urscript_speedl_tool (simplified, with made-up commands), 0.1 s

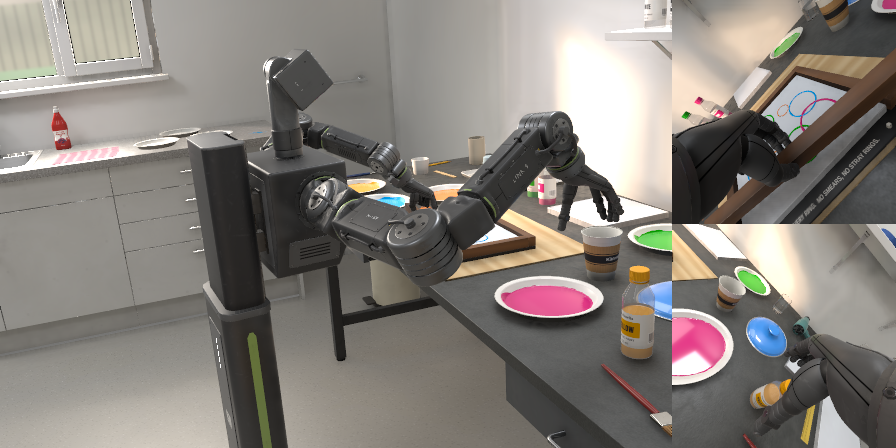R 412 393 1177, 0 100 0, 92 0 38, 81, tips 13 -10 103, 18 89 104, 3 90 105, -11 90 102, -24 88 86. L 191 555 1811, 0 100 -1, -99 0 -11, 18, tips 13 -24 104, 20 -54 105, 5 -54 105, -8 -36 47, -18 -35 43. Base. Camera 645, -3 29 96, 100 9 0

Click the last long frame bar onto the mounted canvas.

right: speedl(in_tool([-0.001, 0.005, 0.002, 0.00, 0.00, 0.00]), a=5)
right: rq_move(0)
right: set_thumb([0.000, 0.000, 0.000])
right: set_index([0.000, 0.000, 0.000])
right: set_middle([0.000, 0.000, 0.000])
right: set_ring([0.000, 0.000, 0.000])
right: set_little([0.000, 0.000, 0.000])
left: speedl(in_tool([0.000, -0.004, 0.002, 0.00, 0.00, 0.00]), a=5)
left: rq_move(246)
left: set_thumb([0.000, 0.000, 0.000])
left: set_index([0.000, 0.000, 0.000])
left: set_middle([0.000, 0.000, 0.000])
left: set_ring([0.000, 0.000, 0.000])
left: set_little([0.000, 0.000, 0.000])
set_base([-0.049, -0.160, 0.42])
